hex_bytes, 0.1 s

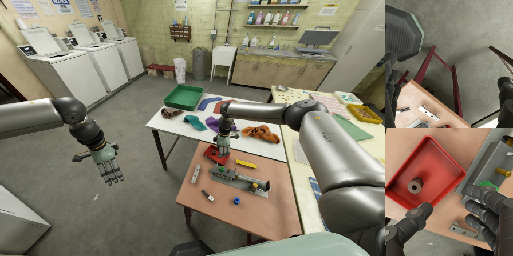R 178 661 488, 2 100 -5, 21 -6 -98, 42, tips 0 -31 145, 23 28 146, 0 29 146, -23 29 146. L -350 523 306, 0 100 1, -41 -1 91, 126, tips 0 76 145, 23 -74 147, 0 -74 147, -23 -74 147. Base. Camera 1655, 0 69 73, 100 0 0

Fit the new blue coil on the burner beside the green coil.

80B91C7CD7FE806850A91800800800800800800800800800800800800800800800800800800000800800800800800800800800800800800800800800800
